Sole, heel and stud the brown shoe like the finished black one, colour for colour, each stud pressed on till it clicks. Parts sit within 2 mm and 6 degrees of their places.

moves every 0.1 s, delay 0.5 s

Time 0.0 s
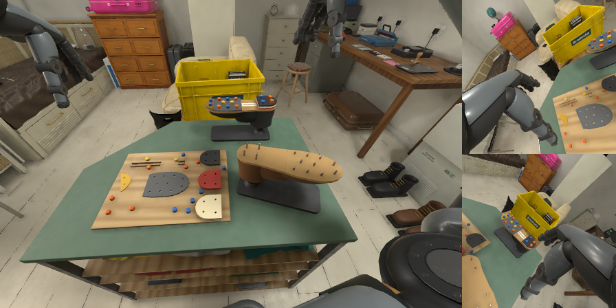C544 R547526364501600499470501595096t517487622i529606624m506607625r482607621e609537298 L425538335500600499530499405096t517513622i529394623m506393625r482393621e381533249 E483544

hold
R500498500 L500498500
R500492500e500493500 L500492500e500493500
R500485500e501484499 L500485500e500485500
R500479499e500479500 L500479499e500479500
R500475499e498479502 L500475499e501477501
R500476500e498480503 L500475500e501479501
R500479500e499481502 L500479500e500480501
R500479500e500479500 L500480500e500480500
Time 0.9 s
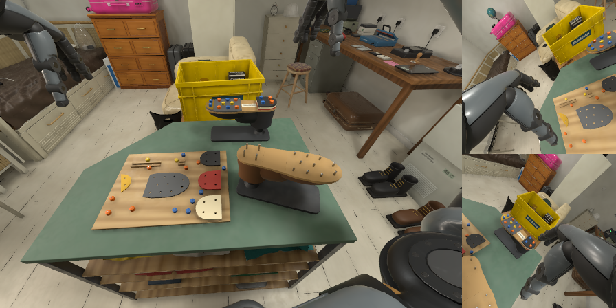C544 R547526364501600499470501595096t517487622i529606624m506607625r482607621e608537298 L425537335500600499530499405096t517513622i529394623m506393625r482393621e381533249 E483544

R500479500e500479500 L500480500e500480500
R500480500e501480499 L500481499e500480500
R500481500e501480499 L500481500e500480499
R500481500e500481500 L500480500e500480500
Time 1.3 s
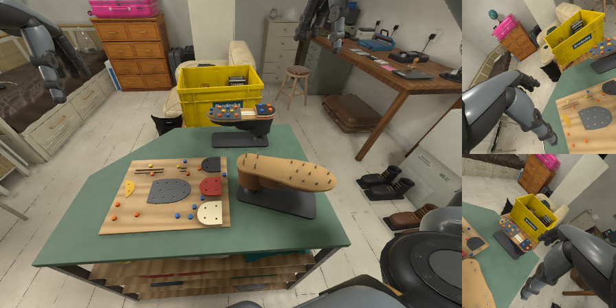C544 R547524364501600499470501595096t517487622i529606624m506607625r482607621e608537300 L425536335500600499530499405096t517513622i529394623m506393625r482393621e381532250 E483544

R500481500e500481500 L500480500e500480500
R500481500e501480499 L500482500e500481500
R500485499e503481496 L500485500e499482498
R499492499e503487496 L500492500e499488498
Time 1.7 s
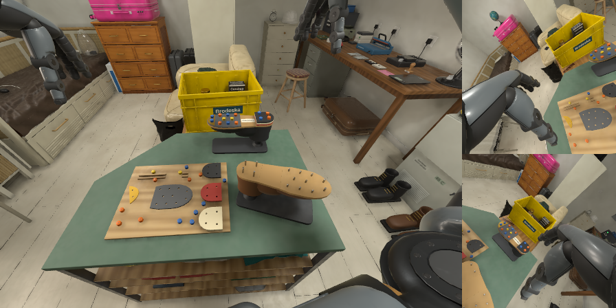C544 R547524364501600499470501595096t517487622i529606624m506607625r482607621e608536299 L425536335500600499530499405096t517513622i529394623m506393625r482393621e381532250 E483544

R500498500
L500500500
hold
hold
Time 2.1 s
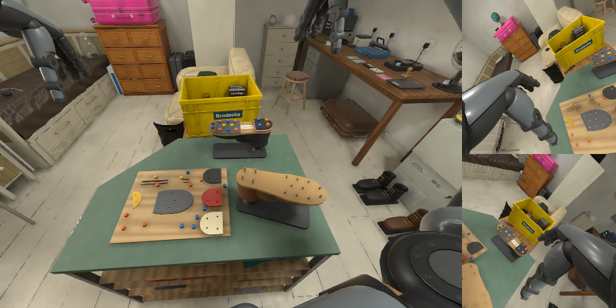C544 R547525364501600499470501595096t517487622i529606623m506607625r482607621e608537299 L425537335500600499530499405096t517513622i529394623m506393625r482393621e381532249 E483544

hold
B499500496
B497500484
B493500467
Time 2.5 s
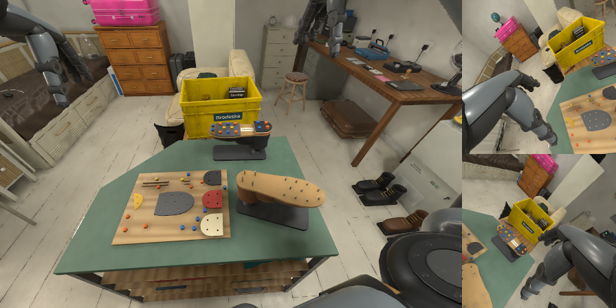C544 R547526364501600499470501595096t517487622i529606624m506607625r482607621e609537298 L425538335500600499530499405096t517513622i529394623m506393625r482393621e381533249 E483544

R503499499 L503499500 B490500451
B488501440
R504499498 B486501433
B485501430
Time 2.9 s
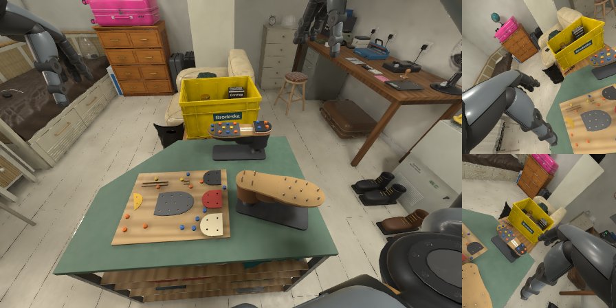C544 R547526364501600499470501595096t517487622i529606623m506607625r482607621e609537298 L425538335500600499530499405096t517513622i529394623m506393625r482393621e382533249 E483544

B486501431
B487501435
B488501443
B490501454
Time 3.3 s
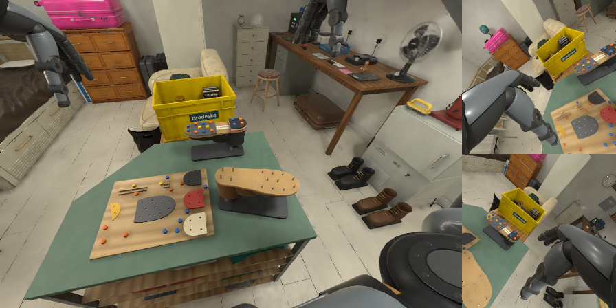C544 R548526364501600499470501595096t517487622i529606623m506607625r482607621e608536298 L425538335500600499530499405096t517513622i529394623m506393625r482393621e381533249 E483544

B493500468
R498500500 B496500484
R496500501 L496501500
R496500501
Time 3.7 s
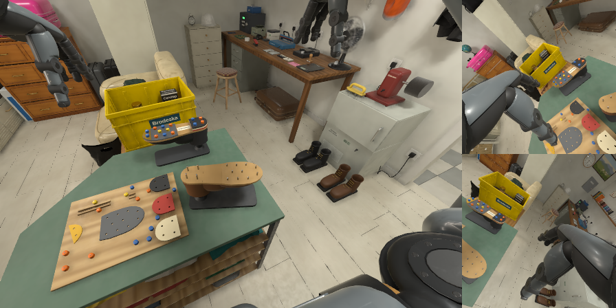C544 R548526364501600499470501595096t517487622i529606623m506607625r482607621e609536298 L425538335500600499530499405096t517513622i529394623m506393625r482393621e381533250 E483544

hold
hold
hold
E502500
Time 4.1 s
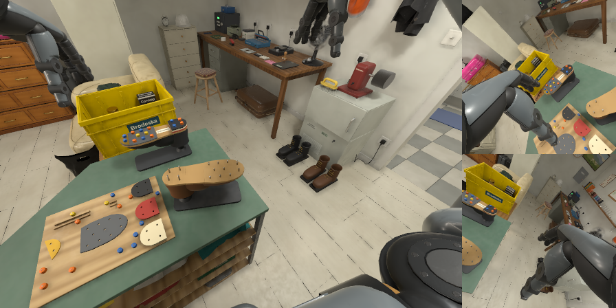C544 R548526364500600499470501595096t517487622i529606623m506607625r482607621e608537298 L425538335500600499530499405096t517513622i529394623m506393625r482393621e381533250 E483544

E519504
E548511
E582519
E606524
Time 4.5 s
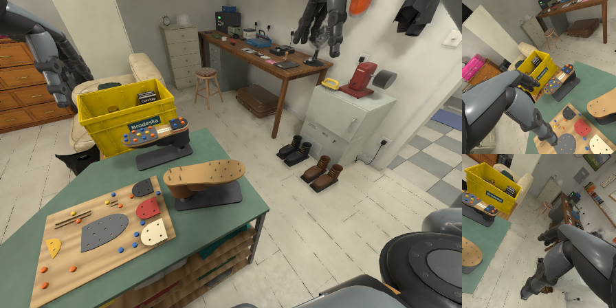C544 R547526364501600499470501595096t517487622i529606623m506607625r482607621e608537298 L425538335500600499530499405096t517513622i529394623m506393625r482393621e381533249 E483544

E613526
E600523
E570516
hold
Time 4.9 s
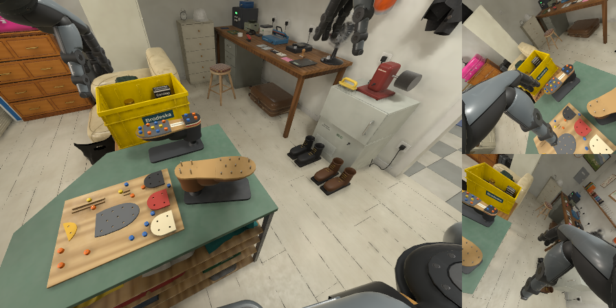C546 R569525355501600499486501599096t517487622i529606623m506607625r482607621e618536280 L443537347500600499513499401096t517513622i529394623m506393625r482393621e386532269 E493546

hold
hold
hold
hold
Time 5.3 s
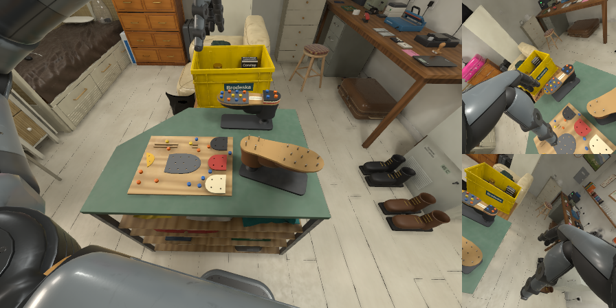C552 R615523315500600499530501595096t517487622i529606623m506607625r482607621e628534226 L499535362500600499470499405096t517513622i529394623m506393625r482393621e413530317 E518552

hold
hold
Lm500502500
Lm500519499r501511501
Lm500544486r504542495
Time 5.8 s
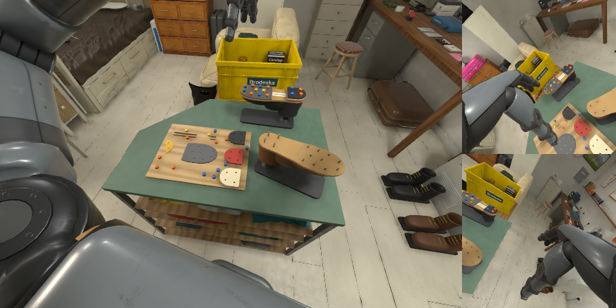C552 R620523309500600499535501594096t517487622i529606623m506607625r482607621e627534220 L506535362500600499465499406096t517513622i529394623m506393625r482393621e418530322 E521553

Li500501500m500556464r505563468
Lm500542457r504552450
Lm500519468r501525456
hold
Lm500502493r500501493
Li500501501m500500496r500499495
L495506500t500494502i499511502m500500497r500499496
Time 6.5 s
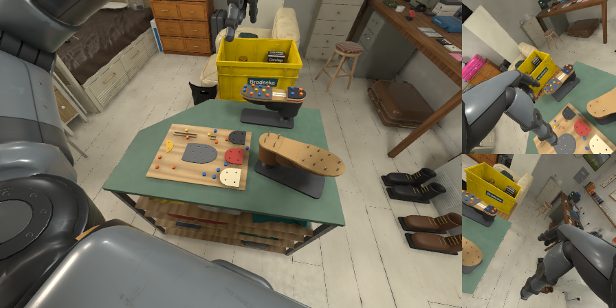C552 R620523309500600499535501594096t517487622i529606623m506607625r482607621e627534220 L506535362500600499465499406076t517513622i529395624m506446601r487448604e418530321 E521553

L488515500500499500500t500489502i499517500
L478526500500496500500t500488502
L469536500500493500500t500489499i499510492
L463544501500489500500t500490494i500510486
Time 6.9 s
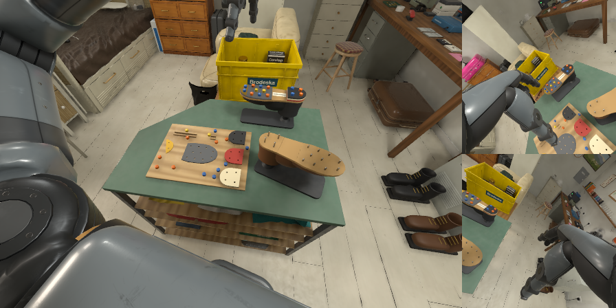C552 R620523309500600499535501594096t517487622i529606623m506607625r482607621e627534220 L506535362500600499465499406071t517513622i529395624m506456577r487461570e418530322 E521553

L461549501500487500500t500490490i499510486
L461551500500486500500t500488485i499510491
L461551500500485500500t500489488i499510497
L460551500500484500500t500490493i500505500
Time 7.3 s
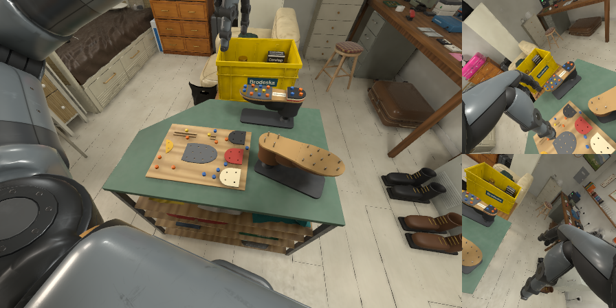C552 R620523309500600499535501594096t517487622i529606623m506607625r482607621e627534220 L497546362500600500470499405049t517500624i527413623m506456575r487460567e408533315 E521553

L460552500500484500500t500490498i500505500
L461551501500484500500t500497499i500503499
L461552501500483500500t501490497i499511495m500500497r500500498
L461552501500483500500t500499500i500502500m500500499r500501500
